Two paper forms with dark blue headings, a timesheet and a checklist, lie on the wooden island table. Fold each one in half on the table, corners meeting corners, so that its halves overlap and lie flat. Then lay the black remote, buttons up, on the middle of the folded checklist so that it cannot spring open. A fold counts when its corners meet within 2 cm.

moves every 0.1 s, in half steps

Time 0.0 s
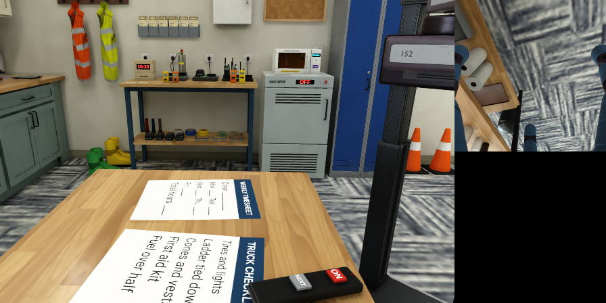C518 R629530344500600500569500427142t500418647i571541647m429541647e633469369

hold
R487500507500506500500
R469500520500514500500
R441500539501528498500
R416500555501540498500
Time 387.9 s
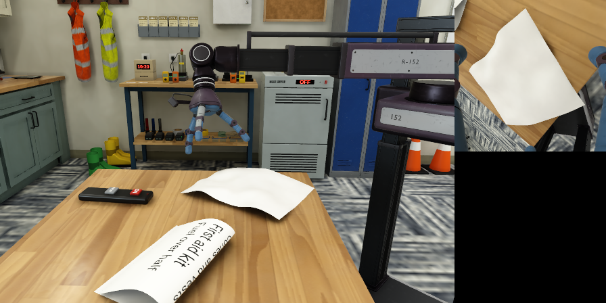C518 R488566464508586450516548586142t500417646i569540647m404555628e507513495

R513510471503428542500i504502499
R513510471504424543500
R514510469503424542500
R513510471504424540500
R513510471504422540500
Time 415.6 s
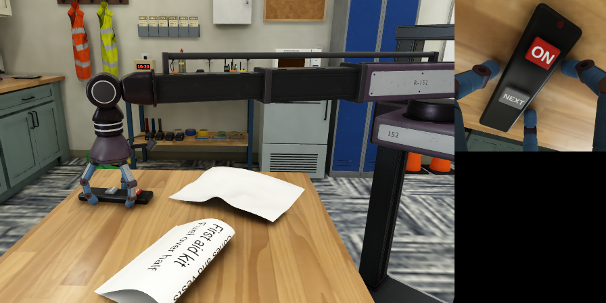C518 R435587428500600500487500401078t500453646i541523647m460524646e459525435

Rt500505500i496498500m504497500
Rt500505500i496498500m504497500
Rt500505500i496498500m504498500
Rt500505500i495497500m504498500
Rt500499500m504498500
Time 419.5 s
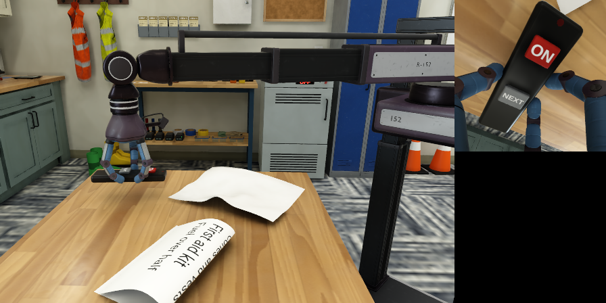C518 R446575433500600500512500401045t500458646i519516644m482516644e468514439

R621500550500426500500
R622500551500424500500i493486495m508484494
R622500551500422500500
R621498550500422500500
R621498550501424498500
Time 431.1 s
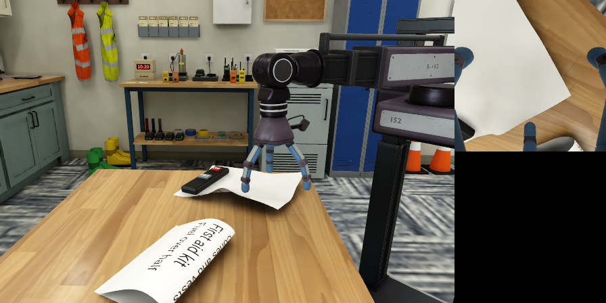C518 R527576429505600498501498400138t500423646i567539647m433538646e547515442

hold
R494500508500516500500
R490500515502534501500
R482500526504558500500
R476500533504574500500
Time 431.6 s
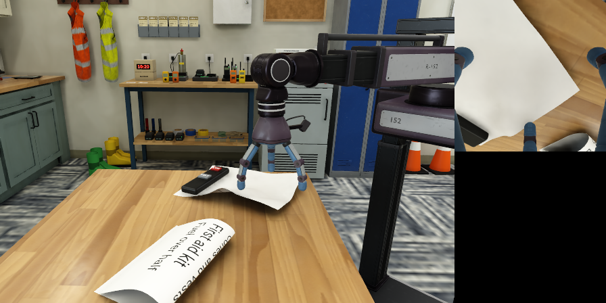C518 R526576432504600498484498401138t500423646i567539647m433538646e546515443

R471500537504586500500
R471500539504590500500
R471500539504590500500
R471500539504590502500
R471500539504590502500
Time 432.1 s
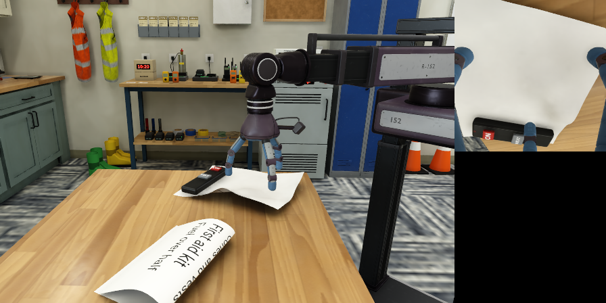C518 R520576440503600498426501433138t500423646i567539647m433538646e541515450

R472500540504590502500
R472500540504590502500
R471500539504590502500
R471500539502590501500
R471500537502588501500
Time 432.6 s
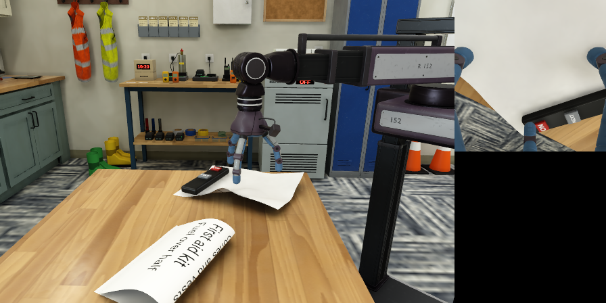C518 R513576449501600499400501496138t500423646i567539647m433538646e537515457

R476500533501576503500
R482500525501558503500
R490500515502534501500
hold
hold
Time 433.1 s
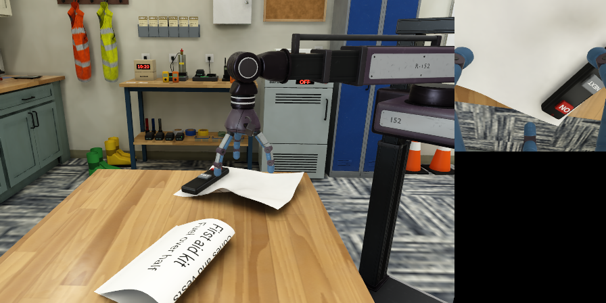C518 R510576454500600500407500536138t500423646i567539647m433538646e534515461

hold
hold
R500510500e502510501
R498526499e500526500
R500544500e500542500
R500550500e502550501
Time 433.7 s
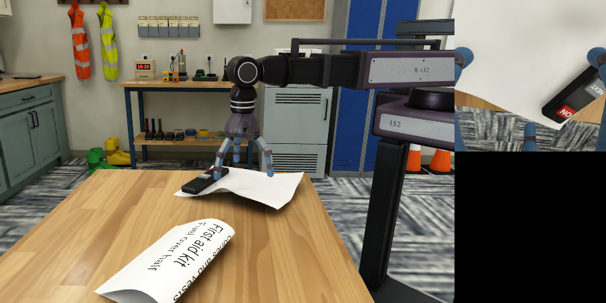C518 R510580454500600500407500536138t500423646i567539647m433538646e534518460

R500546500e502546501
R500528500e502530501
hold
R500502500
hold
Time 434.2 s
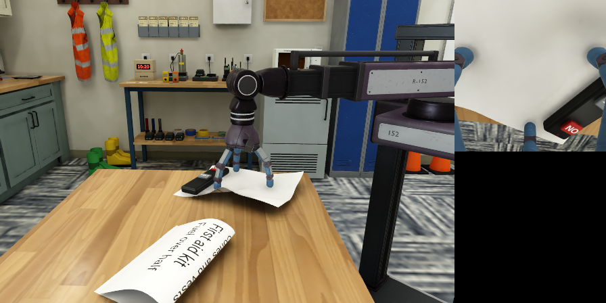C518 R510586454500600500407500536138t500423646i567539647m433538646e534525461

hold
hold
hold
R500502500
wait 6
R500502500
hold
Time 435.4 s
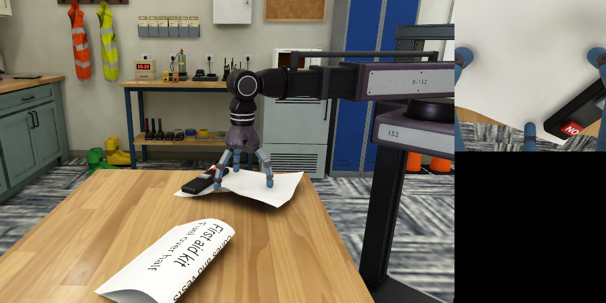C518 R510586454500600500407500536138t500423646i567539647m433538646e534525461

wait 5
R500502500
hold
Rm500501500
hold
hold
hold
Rm501500501
hold
R500502500
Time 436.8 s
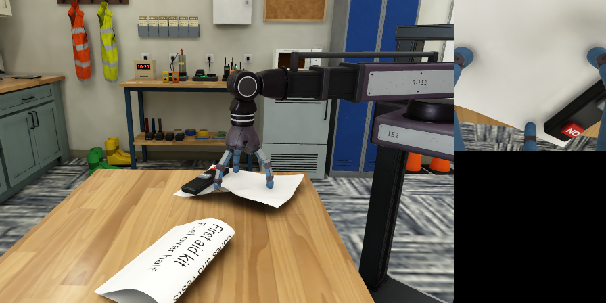C518 R510587454500600500407500536138t500423646i567539647m433539647e534525460

hold
hold
hold
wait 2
Ri500499500
R498502499m500500499
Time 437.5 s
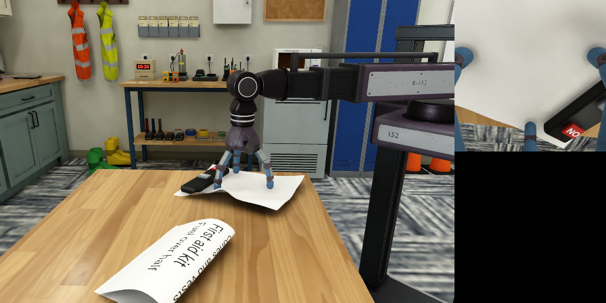C518 R510587454500600500407500536138t500423646i567539646m434539647e534526461

hold
hold
hold
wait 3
R500502500m501500501
hold
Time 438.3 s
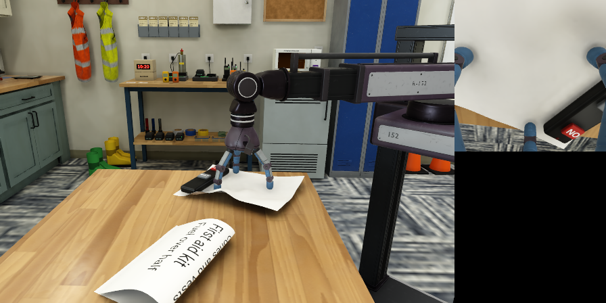C518 R510587454500600500407500536138t500423646i567538646m433539646e534526461

hold
Rt500500501
Ri500500501
hold
hold
hold
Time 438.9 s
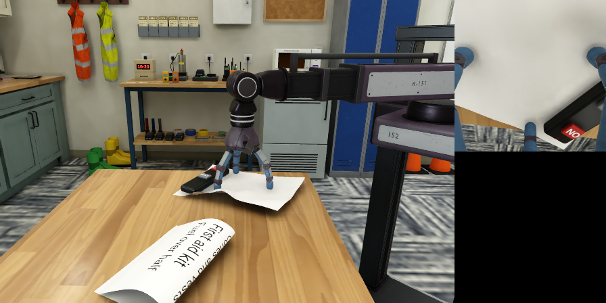C518 R510587454500600500407500536138t500423647i567539647m433539647e534526461

hold
Rt500504500
hold
Rt500504500
Rt500506500
Rt500507501
Rt500508501
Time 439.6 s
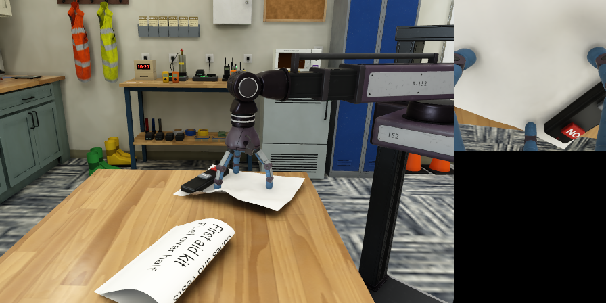C518 R510587454500600500407500536136t500426646i567539647m433539647e534526461

Rt500508501
hold
R498500499500500500500t500508501
hold
Rt500508500
Rt500508501
Rt500509500
Rt500509500
hold
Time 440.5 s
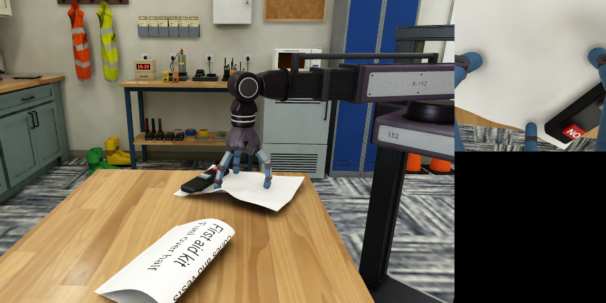C518 R510587454500600500407500536132t500434646i567540647m433540646e534526461

Rt500508500
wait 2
R496498500
R496494500t500504501
R497490501
R500490500
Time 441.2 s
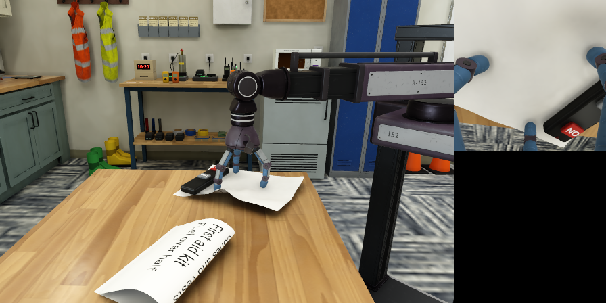C518 R510587454500600500407500536126t500441646i567539647m433539647e534525461

hold
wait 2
Rt500499500
Rt500512500m503498500
hold
Rt500510499i500500499
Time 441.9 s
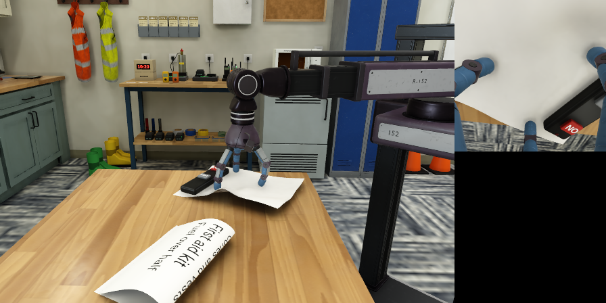C518 R510586454500600500407500536119t500449646i567539647m436537647e534524461

Rt500504499
hold
hold
Rt500499500
hold
Rt500498501
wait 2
R503500506
R507500513
R507500513
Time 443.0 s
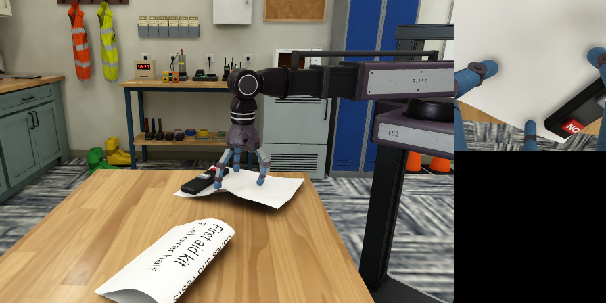C518 R510586455500600500407500536117t500451646i567539646m437537647e535524461

hold
hold
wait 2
R499502502
R500508500e499508502
R500512500e499512502
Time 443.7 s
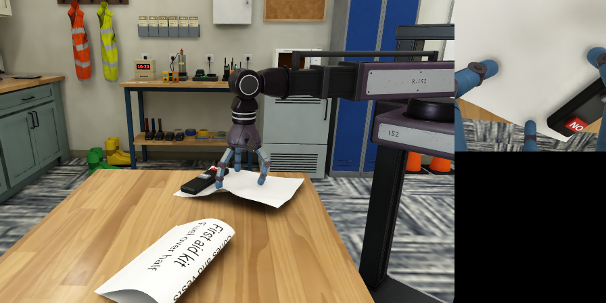C518 R511586456500600500407500536117t500451646i567539646m437537647e535525462

R500510500
hold
hold
hold
hold
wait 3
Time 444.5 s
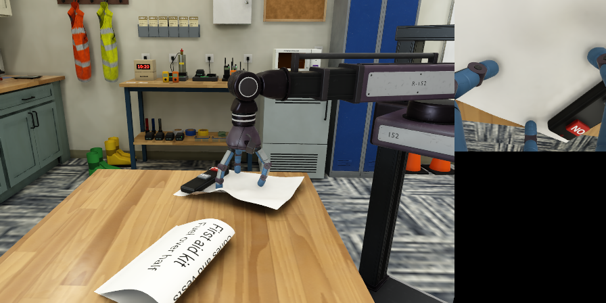C518 R511587456501600500407501536117t500451646i567539646m437537647e534526462

hold
hold
hold
Rt500509500
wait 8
Rt500513500
Rt500514500
Rt500513500
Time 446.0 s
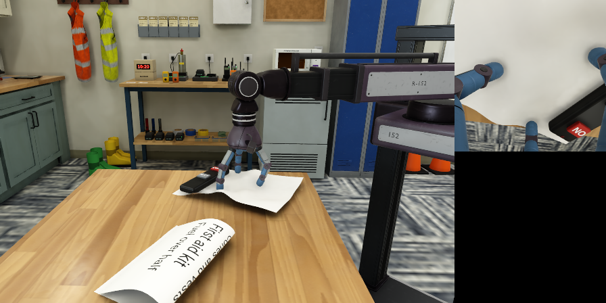C518 R511587456502600499407502536113t500458647i567540646m437539646e534526462

R495504502
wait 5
Ri499498501
hold
hold
Rt500513500
hold
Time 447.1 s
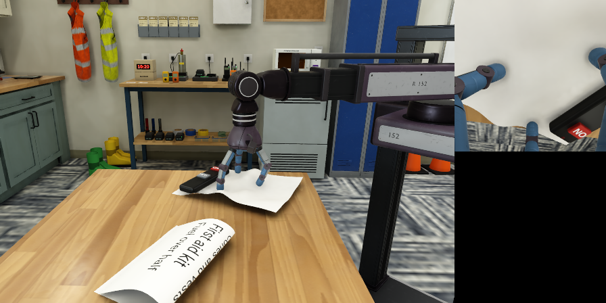C518 R512587456502600499407502536113t500460646i567540646m437540646e534526462

hold
hold
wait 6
R489502503
R496504500500500500500
hold
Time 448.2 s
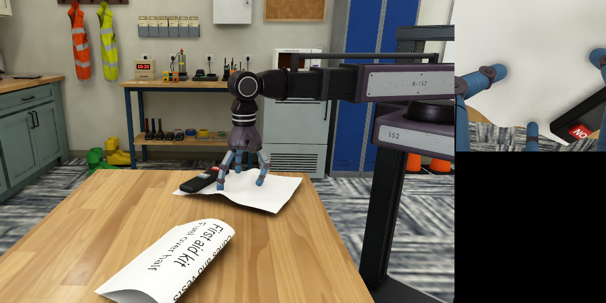C518 R512587456503600499407504536113t500462647i567541646m436541646e534526462

Rt500510499
hold
hold
hold
hold
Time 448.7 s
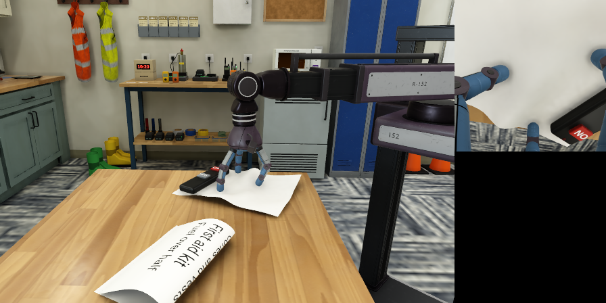C518 R512587456504600499407504535112t500464647i567543645m436542645e534526462

hold
hold
hold
hold
R493502501
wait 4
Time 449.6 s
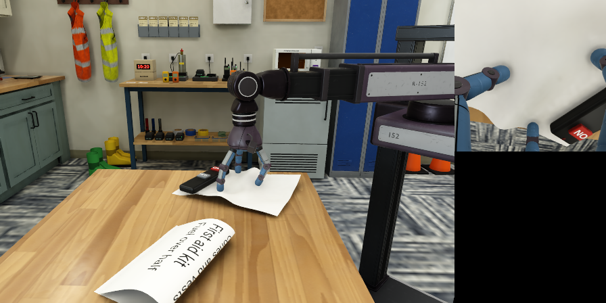C518 R512587456503600499407504535111t500465647i567542645m436542646e534526462

Rt500504500
Rt500513500
hold
hold
Rt500510499
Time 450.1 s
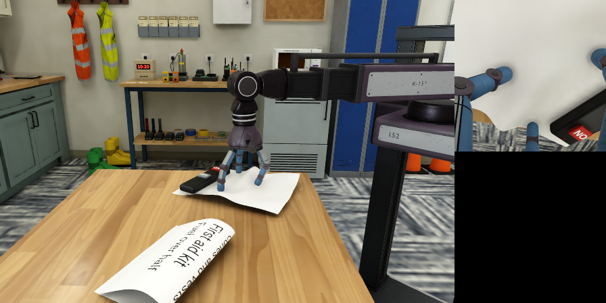C518 R513587455505600499407505535109t500468648i568543645m436541646e534526462

hold
R491502500
hold
hold
hold
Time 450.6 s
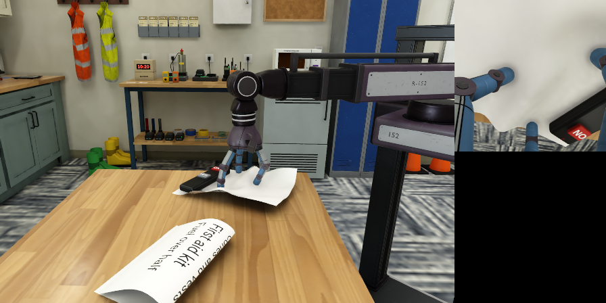C518 R512587456504600499407504535107t500470648i567542646m436540646e534526462

hold
hold
hold
hold
hold
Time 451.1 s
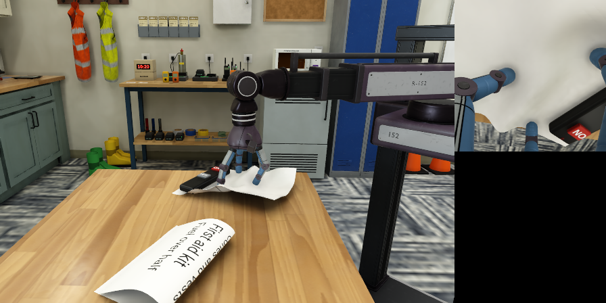C518 R512587456504600499407504535106t500472647i567541646m436540646e534526462

hold
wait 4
R495500502
hold
hold
R496500500
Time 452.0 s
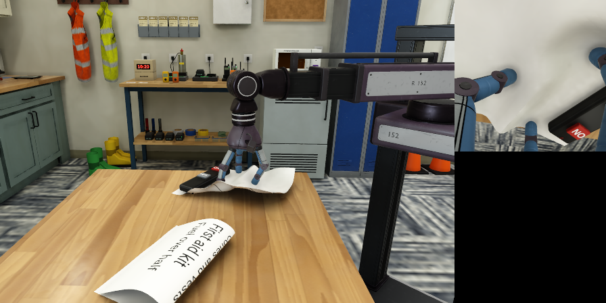C518 R512587456503600499407504536104t500474647i567540646m436538646e534526462

hold
hold
R498498499
R498484499e498484499
R498466499e498466499
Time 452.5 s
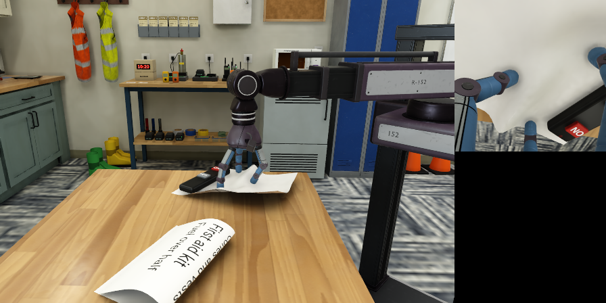C518 R512586456503600499407503536100t500476647i567539646m436537647e534525462

R497448501e498452499
R500442500e497446501
R500446500e498446499
R500460500e500460500
R500478500
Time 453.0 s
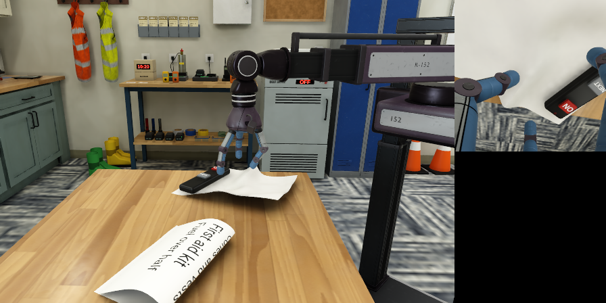C518 R511575456503600499407503536099t500477647i566538647m437537647e534514462

hold
hold
hold
Rt500495500i502501501m496502500
Rt500489500m497501501
Ri503501500m497502500
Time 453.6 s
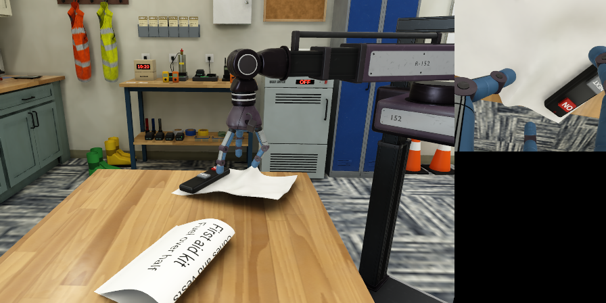C518 R511575456503600499407503536108t500470647i568540647m433538647e534513462

Ri503501500m497502500
hold
hold
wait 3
R488500471500508500500t500501500
R479500446500514500500
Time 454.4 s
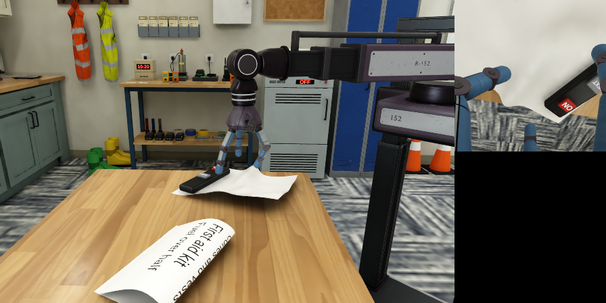C518 R511575455503600499407503537115t500466647i571541647m430540647e534513461

R478500448
hold
R498500495499502502500
hold
hold
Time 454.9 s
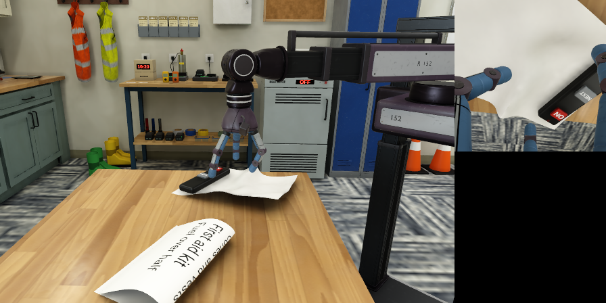C518 R508575448502600499409503542114t500467647i571541647m430540647e531513456

hold
R500510500e498510499
R500528500e498528499
R500546500e499544497
R500558500e499554497
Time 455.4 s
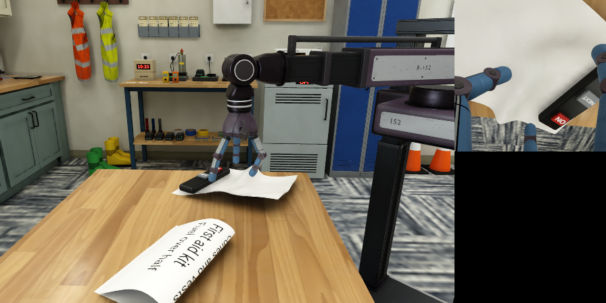C518 R508579448502600499409502542114t500467647i571541647m430540647e531517456

R500556500e498554499
R500546500e498546499
R500528500e498528499
hold
hold
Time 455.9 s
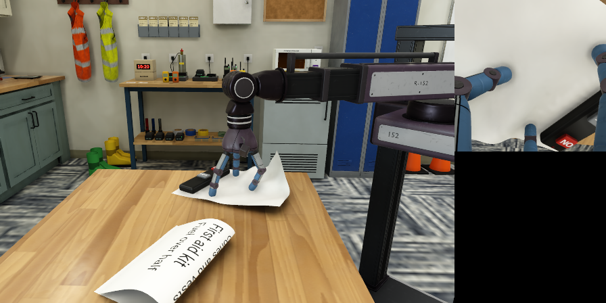C518 R509587448502600499409502542115t500467646i571541647m430541647e531526456

hold
hold
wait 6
Rt500511499
hold
hold
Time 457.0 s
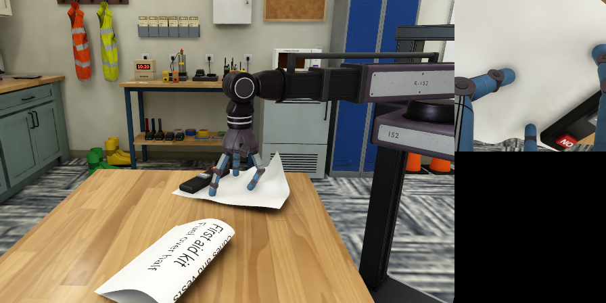C518 R509587448502600499409502542110t500474646i571541647m430541647e531526456

R497502501t500504500
hold
R497502501
Rt500501500
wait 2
R497500501
R497494501
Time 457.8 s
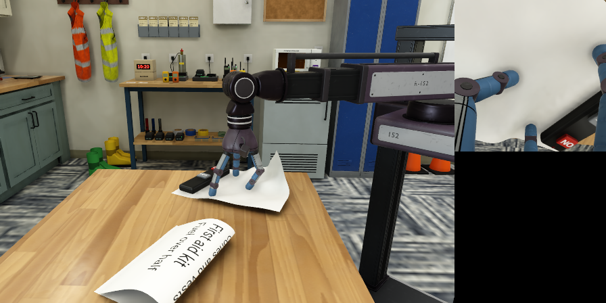C518 R509587448502600499409502542109t500476646i572542647m430541647e531526456

R497492501
hold
R500496500
hold
hold
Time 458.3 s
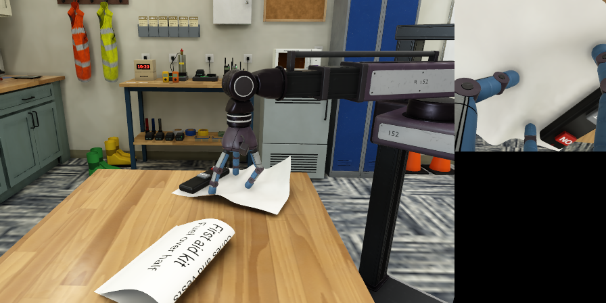C518 R508586448502600499409502542108t500477646i571541647m430541647e531525456

Rt500498501
Rt500489501
hold
Rt500492500
hold
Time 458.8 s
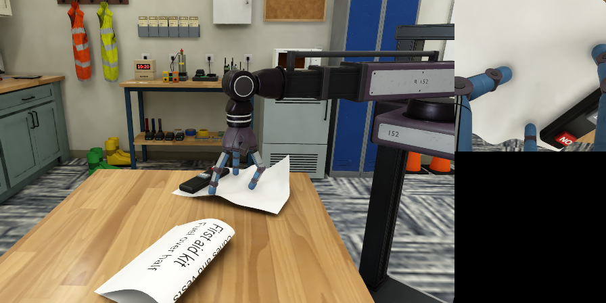C518 R508586448502600499409502542115t500467647i571541647m430541647e531525456

hold
hold
hold
Rt500501499
hold
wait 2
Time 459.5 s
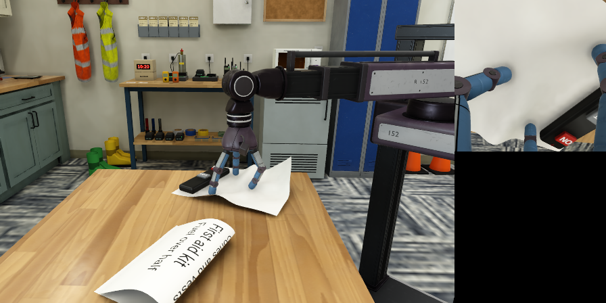C518 R508586448502600499409502542115t500467646i571541647m430541647e531525456

R502500501502500501500
R504500502503500504500
hold
hold
hold
hold
